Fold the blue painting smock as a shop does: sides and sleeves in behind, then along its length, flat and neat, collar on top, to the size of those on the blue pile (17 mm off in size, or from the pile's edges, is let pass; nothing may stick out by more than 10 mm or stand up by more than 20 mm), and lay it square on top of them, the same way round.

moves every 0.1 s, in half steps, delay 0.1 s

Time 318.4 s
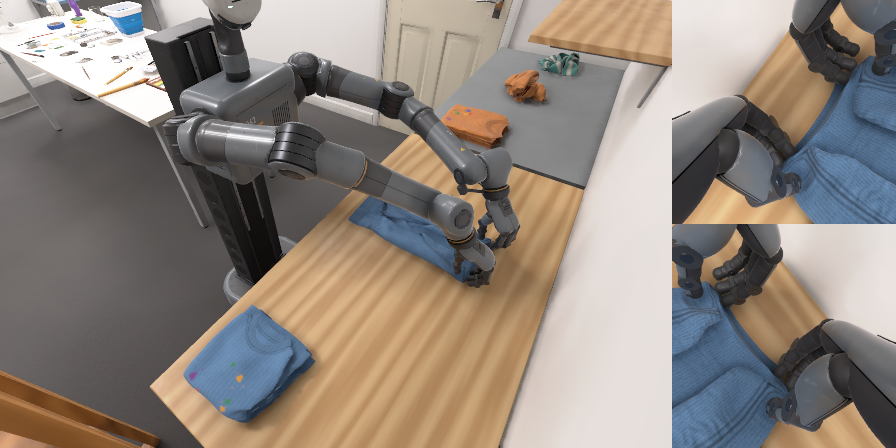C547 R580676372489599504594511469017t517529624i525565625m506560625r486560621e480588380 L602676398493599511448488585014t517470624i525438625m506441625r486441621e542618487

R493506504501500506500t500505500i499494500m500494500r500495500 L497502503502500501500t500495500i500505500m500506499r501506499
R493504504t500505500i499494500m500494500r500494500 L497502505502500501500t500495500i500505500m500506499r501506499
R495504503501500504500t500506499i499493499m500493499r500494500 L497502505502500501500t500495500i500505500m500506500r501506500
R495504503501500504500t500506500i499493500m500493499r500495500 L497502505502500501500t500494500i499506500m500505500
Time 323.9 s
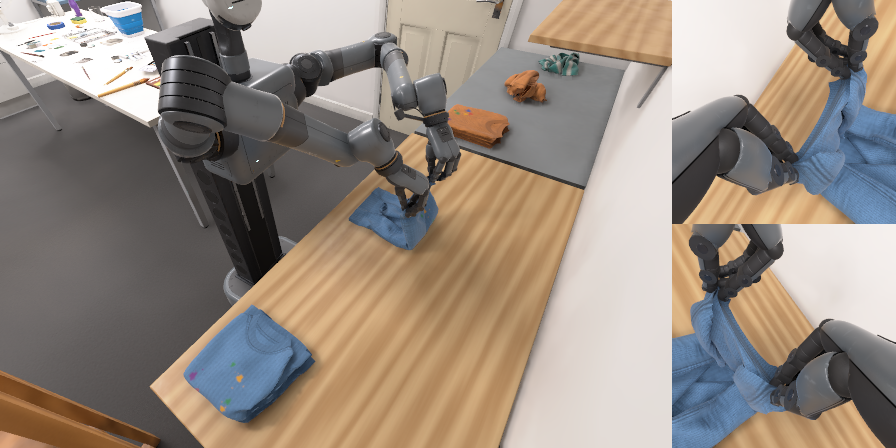C547 R542644401501600500598499482000t516539624i524551625m506551626r487548621e448554365 L564643429500600500460500592000t516463625i524448625m506449626r487452621e536600539

R467542524500496500500 L465542527500504500500
R467540524500496500500 L465540525500506500500
R469536524500494500500 L467536524
R471532523500494500500 L469534526500504502500
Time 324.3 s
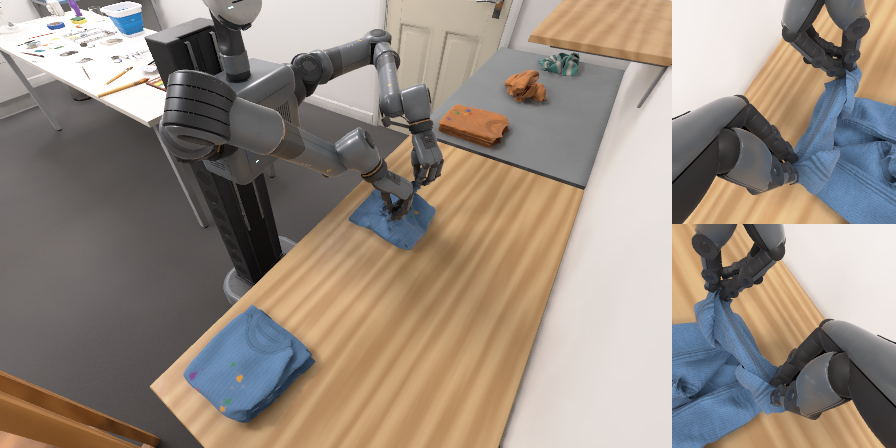C547 R535653407500600500599500486000t516539624i524551625m506551626r487548621e449557363 L556653435501600500463500593000t516463625i524448625m506449626r487452621e531600546

R472530521502496500500 L471532525500506502500
R472528521502496500500e507514494 L473530523
R474528519500496500500 L474528521500504500500
R476526518500496500500 L476526520500504500500
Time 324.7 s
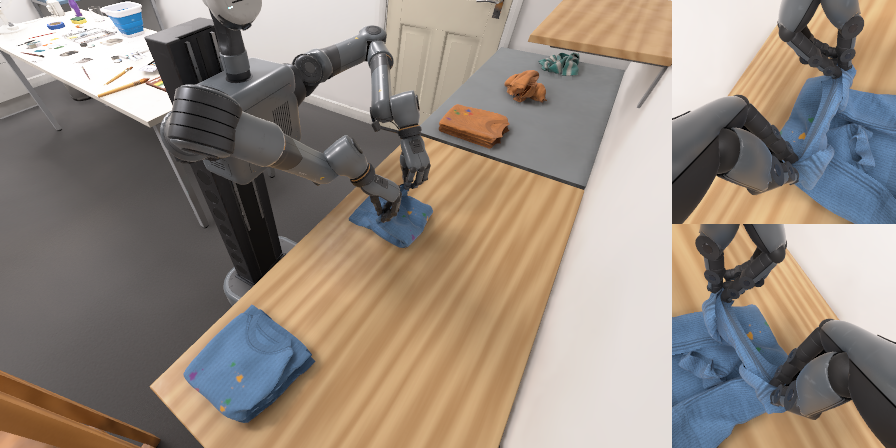C547 R529660412500600500599500489000t516539624i524551625m506551626r487548621e450561360 L550660440500600500466500594000t516463625i524448625m506449626r487452621e527599551

R479524517500496500500 L478526518500504500500
R481522515500496500500 L481524515500504500500
R482518512 L485520514
R490512509500498502500 L490510509500502500500
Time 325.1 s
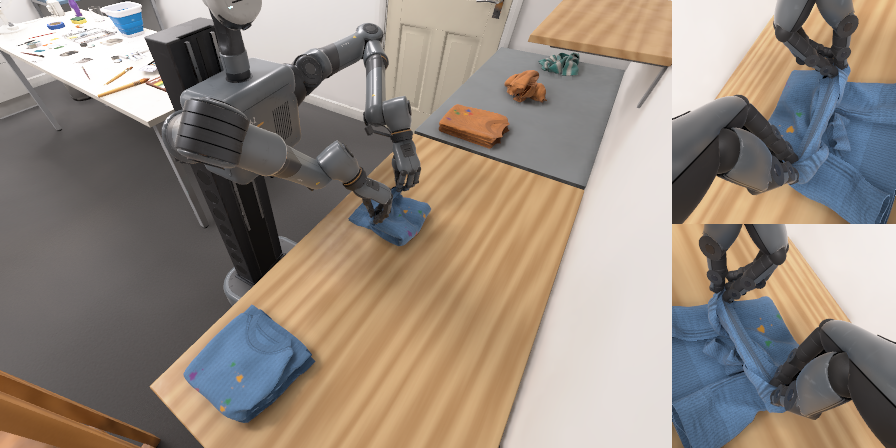C547 R524666415500600500600499492000t516539624i524551625m506551626r487548621e453566359 L545666444500600499469501595000t516463625i524448625m506449626r487452621e524598555

hold
L500500500
hold
hold
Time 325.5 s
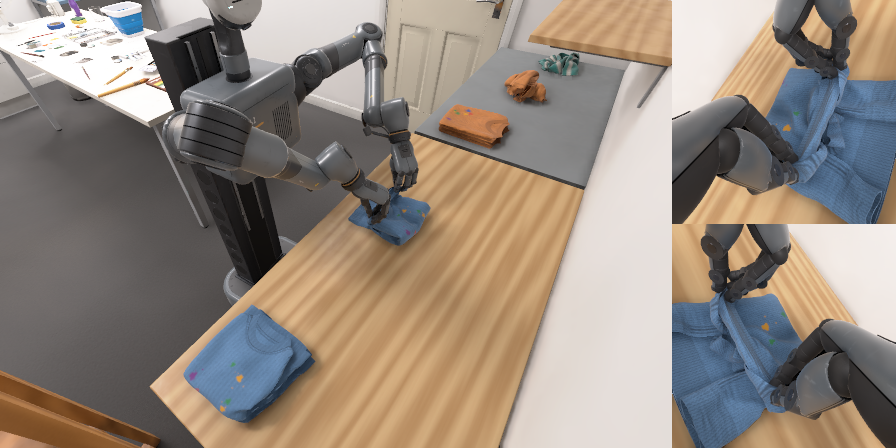C547 R523666416500600500600500492000t516539624i524551625m506551626r487548621e453566359 L545666445500600500470501595000t516463625i524448625m506449626r487452621e524598555

hold
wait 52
R495504503 L495504505500502500500
R489508507500498500500 L492510508500504500500
R487512507 L487514507500506500500e494522508
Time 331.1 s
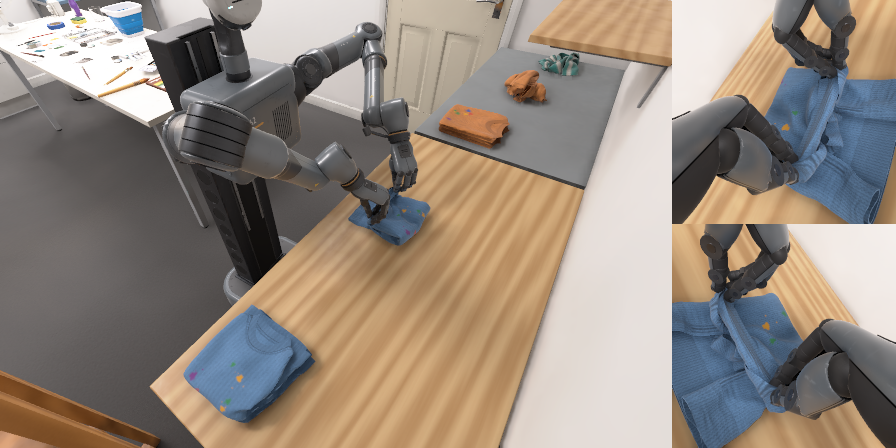C547 R523667416500600500600500493000t516539624i524551625m506551626r487548621e453567359 L544667445500600500470500596000t516463625i524448625m506449626r487452621e523598555

R487514507500498500500 L486514510500506500500e487548515
R486514510e503506497 L486514510500506502500e484568518
R486514512500498500500 L488512511e478580518
R488512509500496500500 L488512511502504500500e475584514
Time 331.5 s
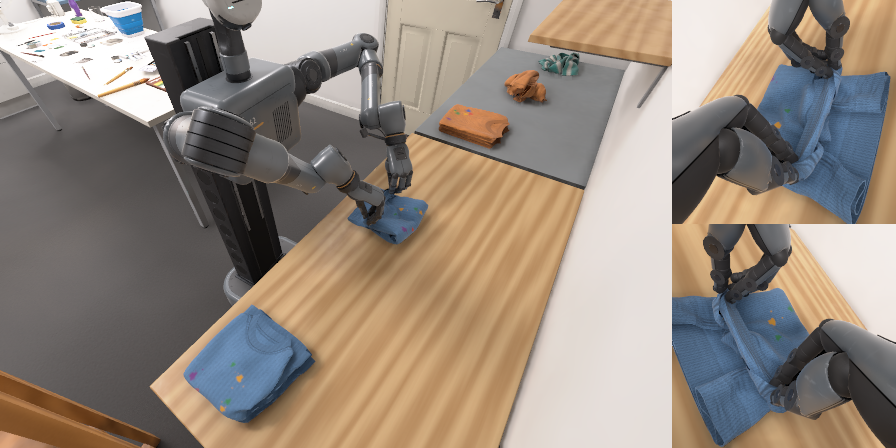C547 R520670419500600500600500495000t516539624i524551625m506551626r487548621e455569358 L541670447499600500475500597000t516463625i524448625m506449626r487452621e519611559

R489510507 L492510510e474572512
R493506504 L498506507e483542506
L499502502e494516501
hold
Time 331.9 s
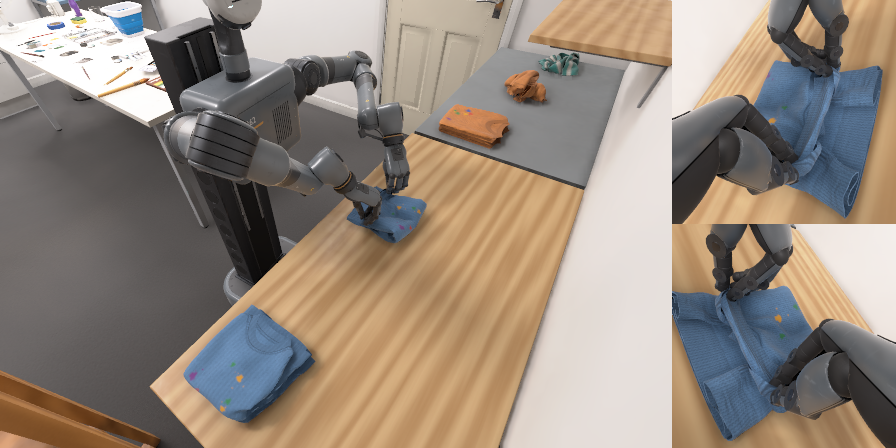C547 R518671420500600500600500496000t516539624i524551625m506551626r487548621e455570358 L540671449500600500476500597000t516463625i524448625m506449626r487452621e516621561

hold
hold
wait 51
R500502500e503502497 Le498496500
Re507500496 L500502500e496494501
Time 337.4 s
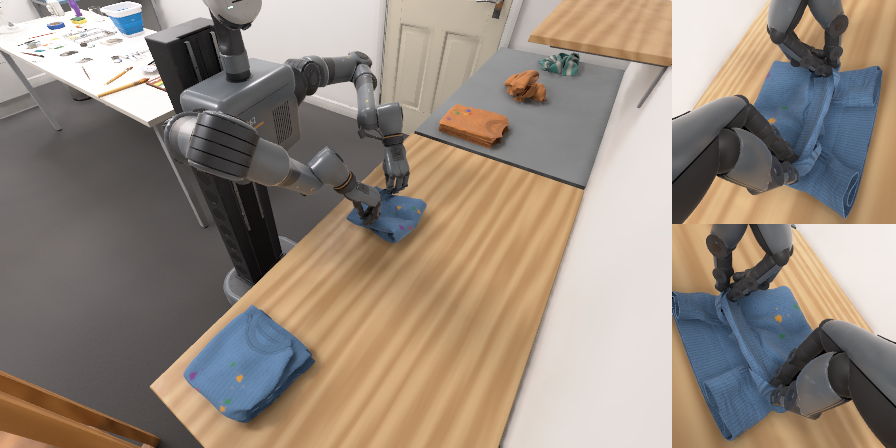C547 R518671420500600500600500496000t516539624i524551625m506551626r487548621e455570358 L540672449500600500476500597000t516463625i524448625m506449626r487452621e516622560

Re510498498 Le496492501
Re510498498 Le496488501
Re512496497 Le494488499
R498502500e514496497 Le492488500
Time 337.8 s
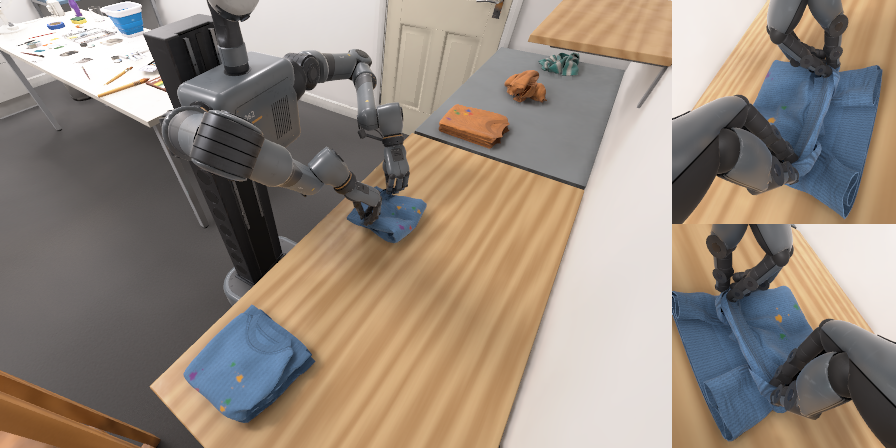C547 R518672420500600500600500496000t516539624i524551625m506551626r487548621e457570357 L540672449500600501476499597000t516463625i524448625m506449626r487452621e515620560

Re514496497 Le491486498
Re514494499 Le491482498
Re514494499 Le491482498
Re512496497 Le491484498
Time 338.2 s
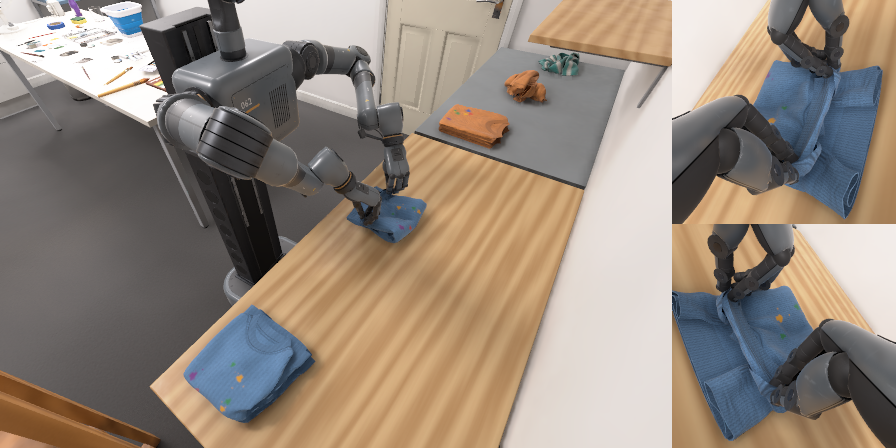C547 R518672420500600500600500496000t516539624i524551625m506551626r487548621e461568357 L540672449500600501476499597000t516463625i524448625m506449626r487452621e513616559

R498500500e510496500 L498500500e489482498
Re508494500 Le491482498
Re508494500 Le491484498
Re506496501 Le493486498
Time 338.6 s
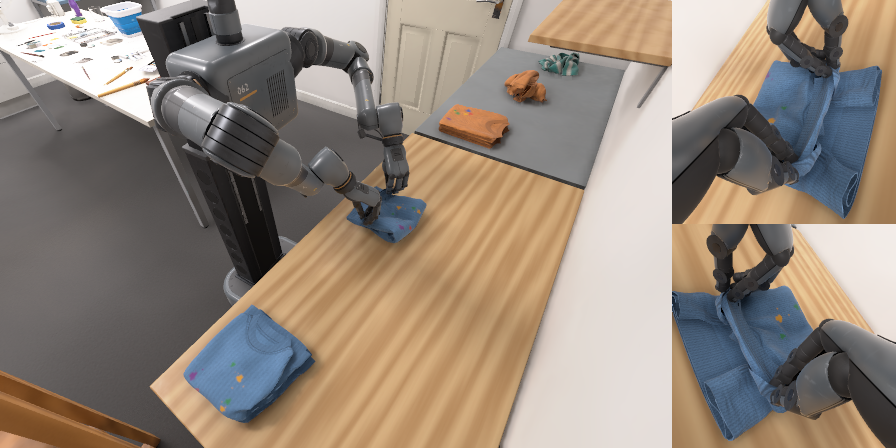C547 R518672420500600500600500496000t516539624i524551625m506551626r487548621e463567357 L540672449500600501476499597000t516463625i524448625m506449626r487452621e512613558

R500498500e504496499 L500498500e494486499
Re502496500 Le496490499
L500498500
hold
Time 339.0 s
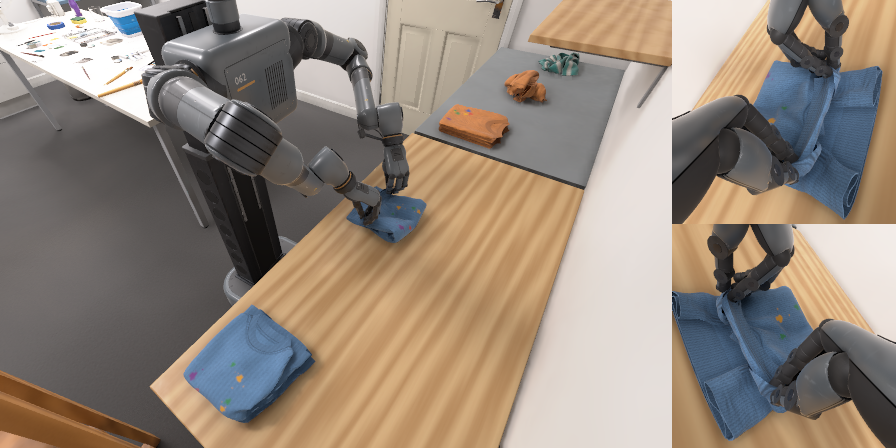C547 R518672420500600500600500496000t516539624i524551625m506551626r487548621e464567357 L540672449500600501476499597000t516463625i524448625m506449626r487452621e511610558

hold
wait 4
Rt506537480i498479489m500486492r500501500 Lt506460479i498523489m500513492r500499500
Rt503522490i499491495m500496496r499507500 Lt503475489i499510495m500503496r499493501
Rt501499498i501508499m500510498r499513501 Lt501499497i501492500m500490498r499484501
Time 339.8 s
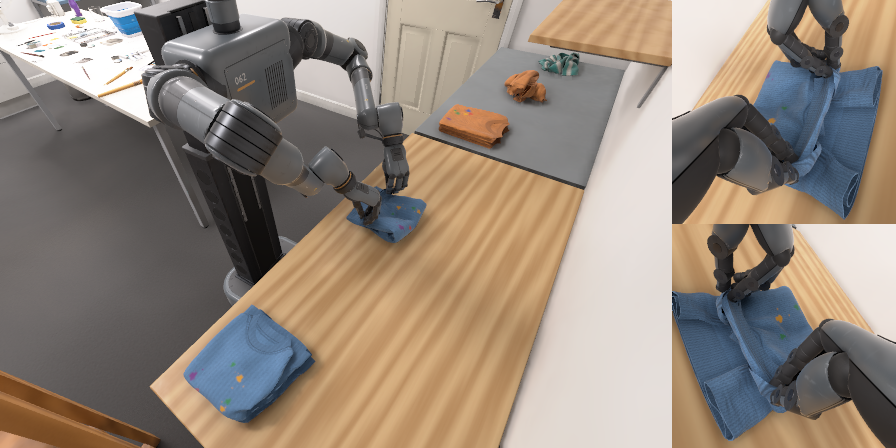C547 R518672420500600500600500496000t516539624i524551625m506551626r487548621e464567357 L540672449500600501476499597000t516463625i524448625m506449626r487452621e511610558

Rt501487500i501515500m500510498r499515500 Lt501511499i501486500m500484499r498482500
Rt501484501i501516500m500514499 Lt501514500i501485499m500485500
Rt500486501i501512500r499509499
Rt500495500i500504500 Lt500504500i500496499m500497500
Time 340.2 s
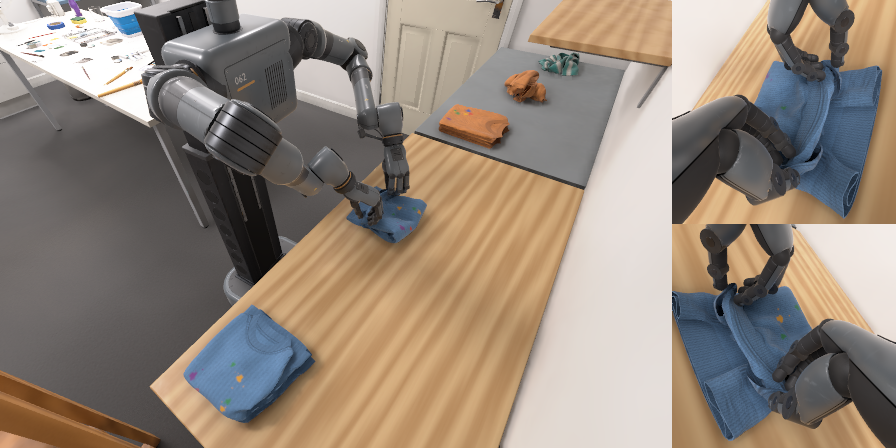C547 R518672420500600500600500496021t517528624i525567625m506564624r486563621e464567357 L540672449500600501476499597023t517472624i525434625m506433625r486433621e511610558

Rm500502500 Li500501500
Rt500501500i500498500r500501500 Li500501500m500501500
Ri500499500
R499500502 L498500500
R493500506 L493500504500502500500
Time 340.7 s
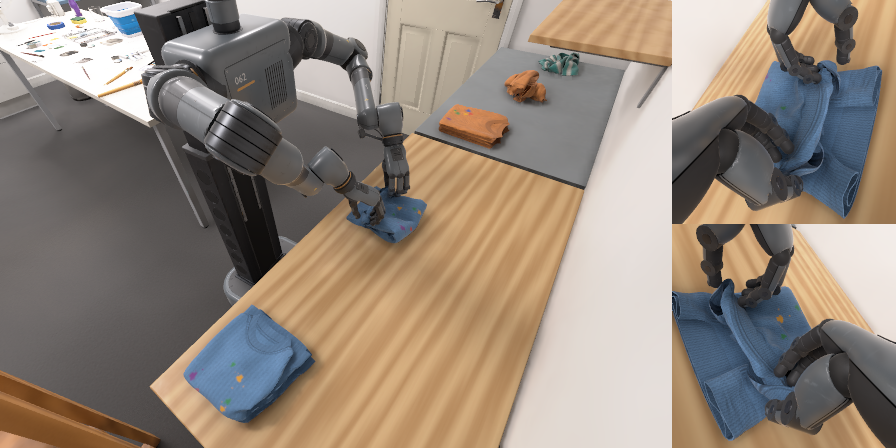C547 R518672420500600500600500496026t517526623i525568624m506568624r486568621e464567357 L540672449500600501476499597026t517474623i525432624m506432625r486432621e511610558

R490500509500498502500 L490500509502502500500
R490500511501498504500 L488500509504502501500
R490500511501500504500 L485500508504502501500
R488500511499500504500 L487500507504502501500
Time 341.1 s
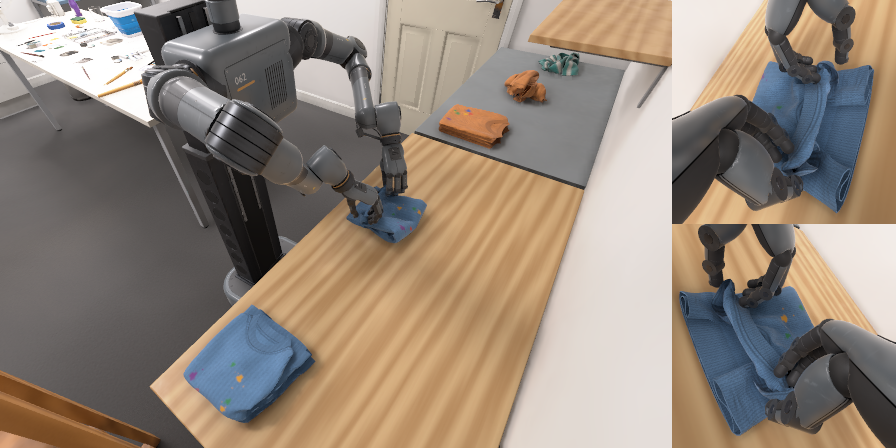C547 R516672421498600500600502497026t517526623i525568624m506568624r486568621e465567357 L538672450500600502477498597026t517474623i525432624m506432625r486432621e510609559

R488500511499498504500e508494508 L488500509
R488500511501498504500e509492510 L488500509502502501500
R488500509501500504500e506494507 L488500509504502501500
R490500509501500504500 L487502507504502501500
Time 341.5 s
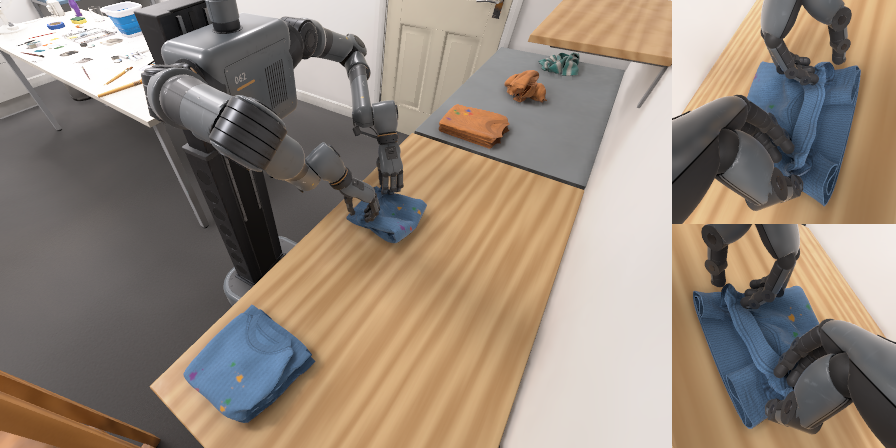C547 R513672424495600500600505497026t517526623i525568624m506568624r486568621e466565359 L535672452499600505479495598026t517474623i525432624m506432625r486432621e510607560

R490500511501498504500 L487502507502502501500
R490500511499498504500 L487500507504502501500
R488500511 L488500509504502501500
R488500511501500504500 L488500509504502501500
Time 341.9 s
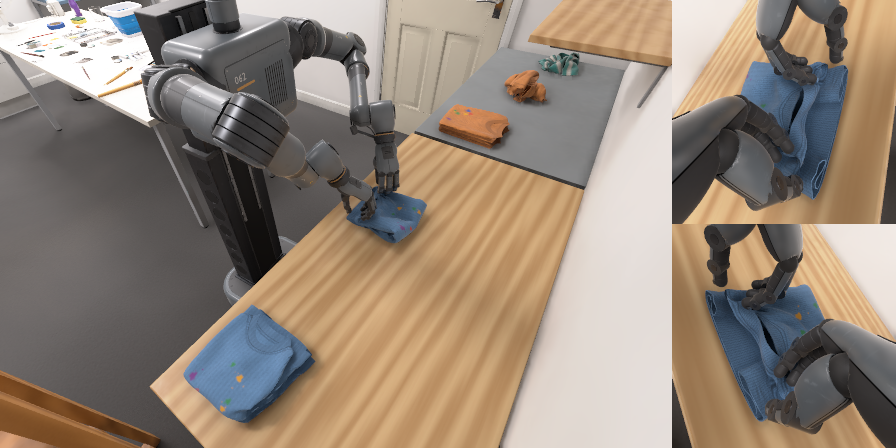C547 R511672426492600500600508498026t517526623i525568624m506568624r486568621e467565360 L532672454499600508480492598026t517474623i525432624m506432625r486432621e510606561

R490502511501500504500 L488500509
R490500509 L487500507502502501500
R490500509499498504500 L487500507504502501500
R490500511 L489500507
